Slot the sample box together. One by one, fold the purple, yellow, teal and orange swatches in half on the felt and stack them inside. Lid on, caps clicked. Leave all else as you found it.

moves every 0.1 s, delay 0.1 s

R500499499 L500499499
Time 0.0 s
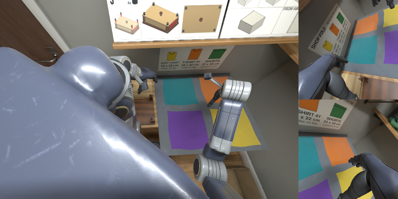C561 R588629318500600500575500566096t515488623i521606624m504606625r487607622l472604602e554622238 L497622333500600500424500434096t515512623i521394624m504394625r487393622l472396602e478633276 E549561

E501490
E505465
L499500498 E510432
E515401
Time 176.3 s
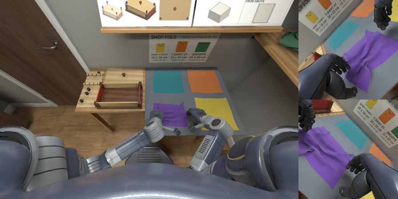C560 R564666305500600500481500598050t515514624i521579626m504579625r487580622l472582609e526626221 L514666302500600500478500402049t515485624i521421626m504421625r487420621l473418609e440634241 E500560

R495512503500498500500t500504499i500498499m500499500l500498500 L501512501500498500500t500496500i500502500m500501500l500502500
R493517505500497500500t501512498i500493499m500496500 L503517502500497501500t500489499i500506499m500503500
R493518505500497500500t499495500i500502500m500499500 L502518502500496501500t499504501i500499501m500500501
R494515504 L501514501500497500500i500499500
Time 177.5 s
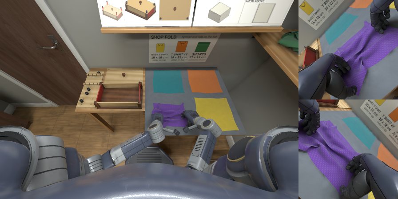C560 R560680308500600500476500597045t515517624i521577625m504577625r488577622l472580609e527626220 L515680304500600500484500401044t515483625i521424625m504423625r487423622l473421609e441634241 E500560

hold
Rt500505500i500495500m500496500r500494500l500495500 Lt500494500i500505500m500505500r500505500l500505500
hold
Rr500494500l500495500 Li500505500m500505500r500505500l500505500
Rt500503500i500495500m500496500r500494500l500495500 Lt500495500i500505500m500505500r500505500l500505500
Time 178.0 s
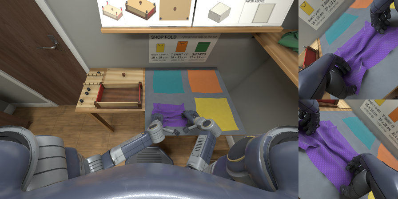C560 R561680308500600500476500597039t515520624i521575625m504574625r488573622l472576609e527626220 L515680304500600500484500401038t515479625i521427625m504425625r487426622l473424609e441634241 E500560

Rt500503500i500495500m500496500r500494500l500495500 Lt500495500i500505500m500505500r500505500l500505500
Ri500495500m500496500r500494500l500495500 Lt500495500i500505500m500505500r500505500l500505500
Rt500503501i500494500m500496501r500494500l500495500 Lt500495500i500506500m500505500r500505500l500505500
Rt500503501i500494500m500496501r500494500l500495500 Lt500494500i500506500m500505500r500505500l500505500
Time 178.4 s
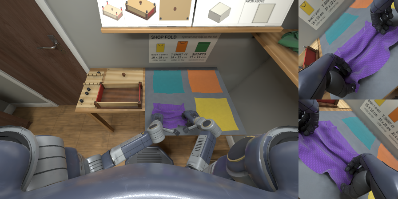C560 R561680308500600500476500597032t515523624i521571626m504570625r488566622l472570609e527626220 L515680304500600500484500401029t515475625i521431626m504431625r487432622l473430609e441634241 E500560

Rt500504500i500494499m500495500r500494500l500495500 Lt500494500i500506500m500505500r500505500l500505500
Rt500506500i500493500m500494500r500494499l500495500 Lt500495500i500507500m500505500r500505500l500505500
Rt500507500i500494500m500494500r500494499l500495500 Lt500494500i500507500m500505500r500505500l500505500
Rm500495500r500494500l501495500 Lt500494500i500508499m500506500r500505500l500505500
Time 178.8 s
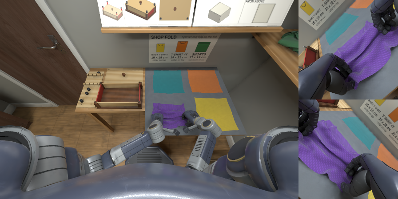C560 R561680308500600500476500597024t515526625i521565625m504565625r488559622l472564609e528626220 L515680304500600500484500401017t515468625i521435626m504437626r487438622l472436609e441634241 E500560

Rt500508500i500494500m500494500l501495500 Lt500494500i500509499m500506500r500505500l500505500
Rt500509499i500494500m500494500r500495500l500495500 Lt500494500i500509499m500506500r500505500l500505500
Rt500505499i500494500m500494500r500494500l500495500 L500502499t500494499m500506499r500505500l500505500
Ri500493500m500494500r500494500l500495500 Lt500493499i500508499m500506499r500505500l500505500
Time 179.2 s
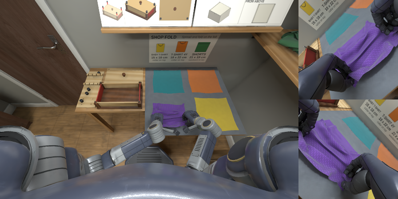C560 R561680308500600499476501597013t515530626i521558626m504558626r487552622l473558609e528626220 L515680304500600500484500401004t515462625i521443626m504443626r487444622l472442609e441634241 E500560

Ri500493499m500494499l500495500 Lt500493499m500506500r500505500l500505500
Ri500492499m500494500l500495500 Li500502499r500506500l500505500
Ri500493498m500494500l500496500 Lt500498499m500506500l500504500
Rt501511497i499493498m500498499 Lt501487496i499510497m500504498
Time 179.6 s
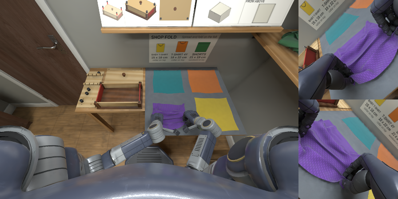C560 R561680308500600500476500597003t515534625i521552626m504551625r487547622l472552609e528626220 L515680304500600500484500401000t515461626i522446627m504448626r487450622l472448609e441634241 E500560

Rt503525491i498488495m501495497 Lt503472488i498517493m501507495
Rt505537483i497481491m501492494 Lt505460480i497523490m501509494
Rt505537481i498480490 Lt506459478i496523489m501510494
Lt506461479
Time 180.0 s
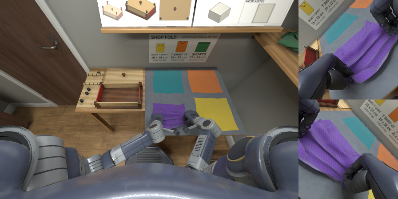C560 R561680308500600500476500597000t515536624i520549625m504550625r487547622l472549609e528626220 L515680304500600500484500401000t514460625i524449626m504449626r487453622l472451609e441634241 E500560

Rm501490495 Li496523489
Rt505536482 Lt506461479
hold
Rm499489494
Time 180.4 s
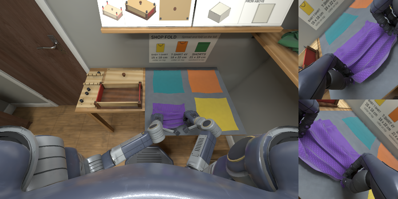C560 R561680308500600500476500597000t515537624i521550625m506550626r487547622l472549609e527626220 L515680304500600500484500401000t514459625i522448626m505449625r487453622l472451609e441634241 E500560

hold
R499500500i497479489 L499500500
R500495500t505536482i497478489 L499496501
R501489500500501500500m503492496 L499489502500501500500
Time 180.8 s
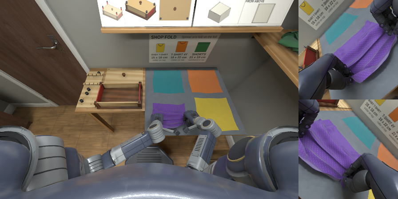C560 R560680308500600499476501597000t515538624i522550626m502547624r487546622l472549609e527626220 L515680304500600500484500401000t514459625i522448626m505449626r487453622l472451609e441634241 E500560

R502482500 L500482504500502500500
R502477500500502500500 L500478505500502500500
R502476500500502500500m498490495e498500503 L500476506500502500500
R502476500500502500500 L500477505500503500500
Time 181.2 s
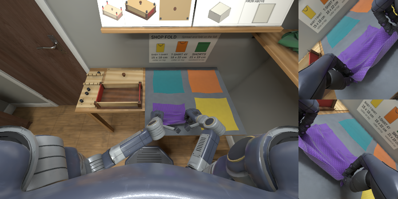C560 R561672308500600499478501598000t516539624i523551626m508548625r487546622l472549609e528626220 L515672306500600500481499402000t514459625i522448626m505449626r487453622l472451609e442634241 E500560

R502477500500502500500 L500477505500503500500
R502477500 L500477504500502500500
R502476501500501500500m498490494 L500476504
R501476501 L500477504
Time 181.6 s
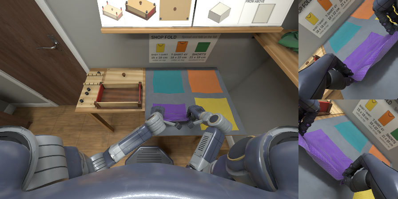C560 R562662309500600500481500598000t516539624i523551626m507548626r487546622l472549609e528627222 L515662308500600499478499402000t514459625i522448626m505449625r487453622l472451609e445634243 E500560

R501477502 L500477503
R501477502 L500477503
R501476502 L500476503
R501476501 L500476502
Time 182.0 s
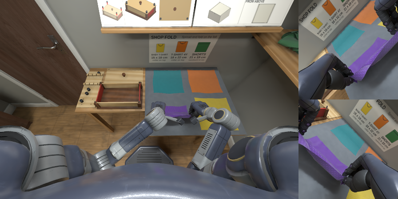C560 R563651310500600500481501598000t515540624i522551626m504547625r487546622l472549609e533629225 L515652310500600499478499402000t514459625i522448626m505449625r487453622l472451609e449634245 E500560

R501477501 L500476502
R501477502 L500477503
R501477502 L499477503
R501477502 L499477502e517498506
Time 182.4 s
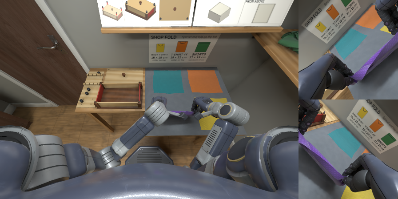C560 R563641311500600500481500598000t515540624i522551626m504547625r487546622l472549609e539632230 L516642312500600499478499402000t514459625i522448626m505449625r487453622l472451609e455633249 E500560

R501476501 L500476502
R501478501 L501477502
R500482501 L500482502
R500488501 L499488501
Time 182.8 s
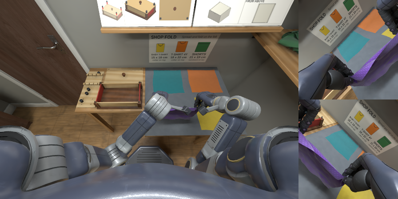C560 R564632312500600500481500598000t515540624i522551626m504547625r487546622l472549609e547634238 L516632313500600499478499402000t514459625i522448626m505449625r487453622l472451609e462632252 E500560

R500494500
R499498499 L499498499
R499499498
hold
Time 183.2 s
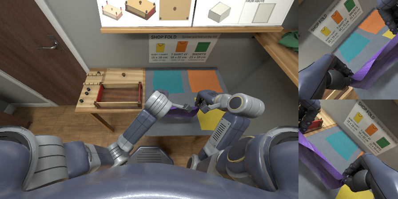C560 R564629312500600499481501598000t515540624i522551626m504547625r487546622l472549609e551634240 L516630313500600499478499402000t514459625i522448626m505449625r487453622l472451609e464631254 E500560

hold
hold
hold
hold
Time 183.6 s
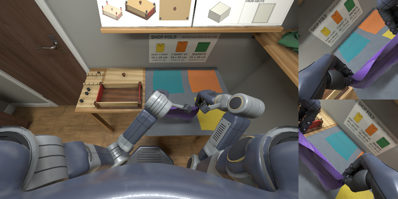C560 R564629312500600499481501598000t515540624i522551626m504547625r487546622l472549609e551634240 L516630313500600499478499402000t514459625i522448626m505449625r487453622l472451609e464631254 E500560

hold
hold
hold
hold
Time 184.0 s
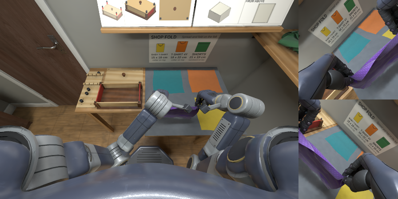C560 R564629312500600499481501598000t515540624i522551626m504547625r487546622l472549609e551634240 L516630313500600499478499402000t514459625i522448626m505449625r487453622l472451609e464631254 E500560

hold
hold
hold
hold
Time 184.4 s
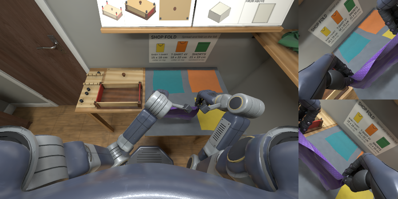C560 R564629312500600499481501598000t515540624i522551626m504547625r487546622l472549609e551634240 L516630313500600499478499402000t514459625i522448626m505449625r487453622l472451609e464631254 E500560

hold
hold
hold
hold
R499503501 L499503500
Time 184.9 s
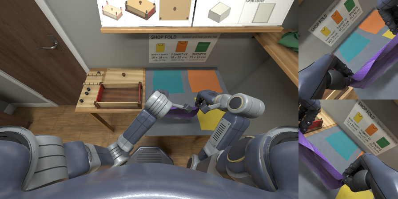C560 R564629312500600499481501598000t515540624i522551626m504547625r487546622l472549609e551634240 L516630313500600499478499402000t514459625i522448626m505449625r487453622l472451609e464631254 E500560

R500506502501500500500 L499507501
R500509504 L498511502
R499512506 L498514503501501500500
R499513509 L499515506
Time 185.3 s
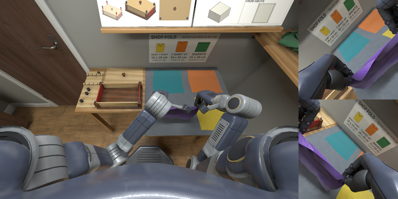C560 R564632314500600500481500598000t515540624i522551626m504547625r487546622l472549609e549634239 L516632314500600499478499402000t514459625i522448626m505449625r487453622l472451609e463632253 E500560

R500511510 L499513509
R500510511 L499512511
R500511511 L499511511
R500511511 L500511511
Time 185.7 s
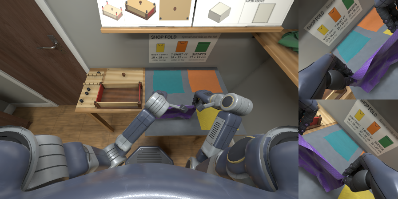C560 R564637318500600500481500598000t515540624i522551626m504546625r487546622l472549609e549634238 L516639318499600500477500403000t514459625i522448626m505449625r487453622l472451609e460632252 E500560

R500510511 L500511511
R499510511 L499511511
R499511511 L499511512
R500511511 L499511512
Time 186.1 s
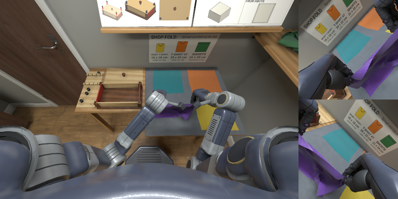C560 R564642324500600500481500598000t515540624i522551626m504546625r487546622l472549609e550634239 L516644323499600500477500403000t514459625i522448626m505449625r487453622l472451609e460632252 E500560

R500510511 L499511511
R500510511 L499511511
R500511510 L500511511
R500511510 L500511511
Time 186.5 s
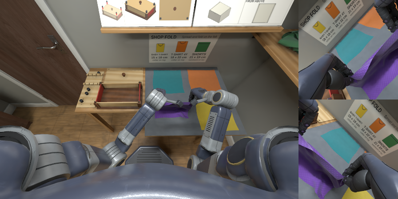C560 R564647329500600500481500598000t515540624i522551626m504546625r487546622l472549609e551634240 L516649329499600500477500403000t514459625i522448626m505449626r487453622l472451609e460632253 E500560

R500510511 L499511511
R499510511 L499511512
R499511511 L499511512
R500511511 L499511511
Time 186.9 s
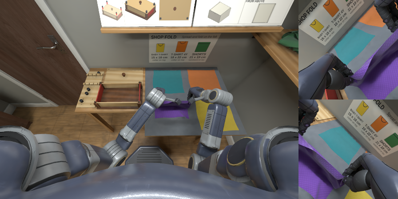C560 R564653334500600500481500598000t515540624i522551626m504546625r487546622l472549609e553634242 L516654334499600500477500403000t514459625i522448626m505449626r487453622l472451609e461632254 E500560

R500510510 L499511511
R500510511 L500511511
R500510511 L500511511
R499511511 L499511511
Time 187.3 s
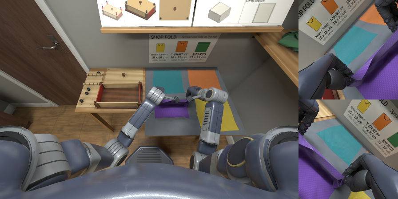C560 R564658339500600500481500598000t515540624i522551626m504546625r487546622l472549609e555634244 L516659340499600500477500403000t514459625i522448626m505449626r487453622l472451609e462631256 E500560

R499511511 L499511511
R500510510 L499511511
R500510510 L499510511
R500508509 L499508509
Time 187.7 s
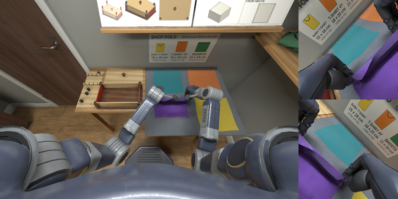C560 R564663344500600500481500598000t515540624i522551626m504546625r487546622l472549609e557634247 L516665345499600500477500403000t514459625i522448626m505449626r487453622l472451609e464630258 E500560

R500505506 L499506506
R499502502 L499503502
L499500500
hold
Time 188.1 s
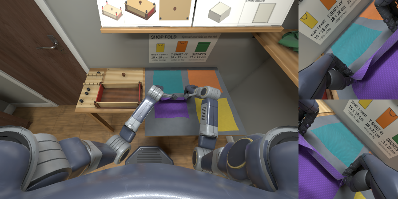C560 R564666347500600500481500598000t515540624i522551626m504546625r487546622l472549609e558633248 L516668348499600500477500403000t514459625i522448626m505449626r487453622l472451609e464630260 E500560

hold
R500500496 L499501496
R500502493 L499502493
R500504489 L499503489
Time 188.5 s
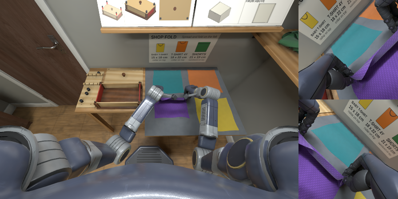C560 R564666347500600500481500598000t515540624i522551626m504546625r487546622l472549609e558633248 L516668347500600500477500403000t514459625i522448626m505449626r487453622l472451609e464630259 E500560

R500505486 L499504487500499499500
R499505485 L499504486
R499505485500499500500 L499505486
R500506485 L499505486
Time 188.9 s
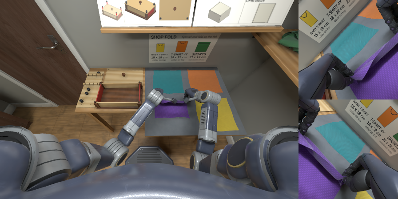C560 R564668342500600500481500598000t515540624i522551626m504546625r487546622l472549609e554634243 L516670343500600500478500402000t514459625i522448626m505449626r487453622l472451609e462631256 E500560

R500507486 L499506487
R499508487 L499507488
R499509488 L499508488
R499510489 L499509489
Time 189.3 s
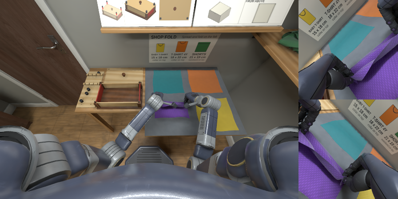C560 R564671336500600500480500598000t515540624i522551626m504546625r487546622l472549609e550634238 L516672337500600500478500402000t514459625i522448626m505449626r487453622l472451609e459632253 E500560

R500511490 L499510490
R500512490 L499511490
R500512491 L499511491
R499510493 L499509493
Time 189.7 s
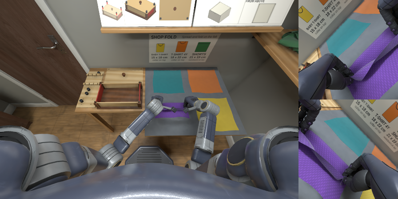C560 R564676332500600500480500598000t515540624i522551626m504546625r487546622l472549609e546633235 L516677333500600500478500402000t514459625i522448626m505449626r487453622l472451609e456633250 E500560

R500507495 L500505495
L499503497
L499501498
hold
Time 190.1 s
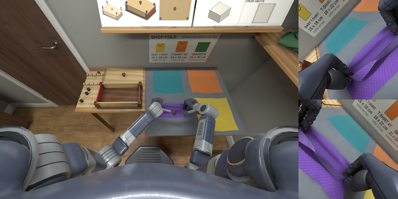C560 R564680330500600500480500598000t515540624i522551626m504546625r487546622l472549609e544633233 L516680331501600500478500402000t514459625i522448626m505449626r487453622l472451609e455633249 E500560

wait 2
R500500497t504533483i496477489m501492495r500501500 L499501498t506462480i496523489
R500501496t503524490i497485493m501497497r500503500l500502500 L499501497t504473488i497516493m500506496r500498500l500498500
R500501496t501505498i499501499m500507500r500508500l499509501 L499501496t502494497i499499499m499496499r500489501l500493500
R500500496t500499500i499503499m500508500l500507500 L498501495t501501499i499499499m499497500r500493500l500495500
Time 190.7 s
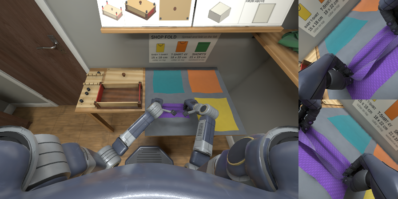C560 R564680329500600500480500598000t514540624i521553626m504547624r488548622l472550609e544633233 L516680331501600500478500402000t513459625i522447626m504449625r487452622l472450609e454633249 E500560

R501501496t500490501i501509499m500514501r500510500l500513500 L498501496t502510499i500488500m500490500r500490500l500489500
R501501497t500492502i500504499m500509501r500506500l501505499 L498501496t502507500i499497498m500496500r500497499l500495500
R501500497t500489501i500510499m500510501r500508500l500506500 L498501496t501512500i499490498m500491500r500492500l500492500
R500500496t500494500l501504500 L499501497t500504500i499494498m500497500r500495500l500495500
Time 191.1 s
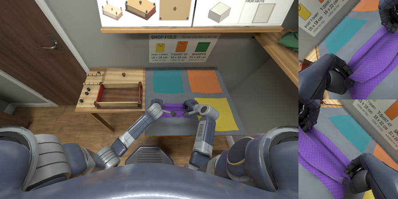C560 R565680328500600500480500598010t515534624i521560625m504560625r487558622l472561609e543633232 L516680329500600500478500402010t515465624i521440625m504441625r487442621l472440609e453633248 E500560

R500500496t500491500i500510499m500509500r500508500l500507500 L499500497t500506500i499489499m500492500r500492500l500492500
R500500497t500492500m500507500r500505500 L499500497t500504501i500491500m500492501r500494500l500493500
R500500497t500490500i500503500m500509500r500506500l500506500 L499500497t500506500i500496501m500490500r500494500l500494500
R500500496t500490500i500501501m500509500r500506500l500506500e495499500 L499500496t500508501i501498502m500489501r500494500l500494500
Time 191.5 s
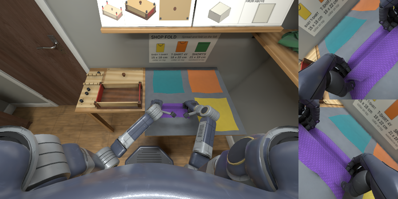C560 R565680327500600500480500598028t515526624i521571624m504568625r487566622l472568609e542632231 L515680328500600500478500402024t515470624i520429624m504434625r487434622l472432609e453634248 E500560

R500500496t500491500m500508500 L499500496t499508500i501500501
R500500497t500491499i500502500m500508500r500505500l500505500 L499500496t500508500i501498500m500491500r500495500l500495500
R500500497i500502500 Lt500504500i500499500m500494500
R500500496t500498500i499504500m500506500r500504500l500505500 L499500497t500504500i500497500m500493500r500495500l500495500
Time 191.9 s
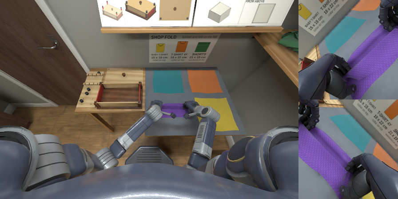C560 R565680326500600500480500598044t515516624i521573625m504577624r487572622l472574609e541632231 L515680327500600500478500402039t515479624i521426625m504424625r487428622l472426609e452634247 E500560

R500500496t500502501i499503500m500504501r500503500 L499500496t500502500
R500500497t500501501i499505500m500505501r500505500l500505500 L499500496t500504500i500495500m500495500r500495500l500495500
R500500497i500504500 L499500496
R500500497t500497500i500506500m500505500r500505500l500504500 Lt500505500i500495500m500496500r500496500l500496500
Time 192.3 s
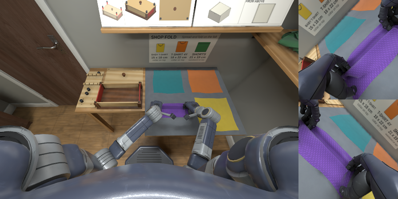C560 R565680324500600500480500598049t515516624i521578625m504581625r487577622l472580609e540632230 L515680326500600500478500402048t515483624i521422625m504418625r487423622l472421609e451634246 E500560

R501500497 L500500497i500496500m500498501
R501500497m500502500 L499500497m500499501
R500500497m500500501 L499500497m500501501
Rt500503500m500502501r500498500l500498500 Li500501500m500502500
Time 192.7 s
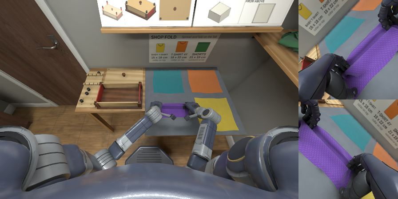C560 R566680323500600500480500598056t515513624i521583625m504585625r487581622l472582609e539632230 L515680325500600500478500402056t515487624i521418625m504415625r487420622l472418609e450634246 E500560

Rt501509499i500496500m500498500 Li500502500m500504500
Rt501517498i500491500m500495500 Lm500505500
Rt501522496i500487499m500493499r500499500 Lm500505500
Rt499492501i500499500m500496500r500502500l500502500 Lm500505500
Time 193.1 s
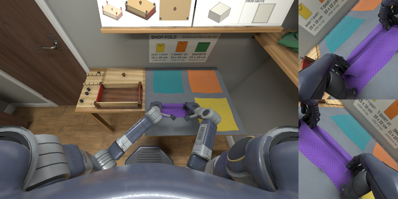C560 R566680323500600500480500598041t516525623i521579625m504583625r487579622l472581609e539632230 L515680325500600500478500402054t515487624i521419625m504417626r487420622l472418609e450634246 E500560

Rt499485502i500504500
Ri500507500 Lm500504500
Rt500492500i500505500m500500501
Rt500495500
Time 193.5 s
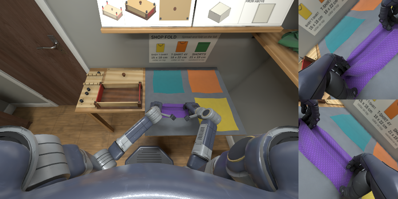C560 R566680323500600500480500598050t515516624i521581625m504580625r487581622l472582609e539632230 L515680325500600500478500402052t515487624i521419625m504420626r487420622l472418609e450634246 E500560

Ri500499500
R500497500t500499500 L500498499
R500494499t500501500 L500494499
R500487499 L500486500m500501499
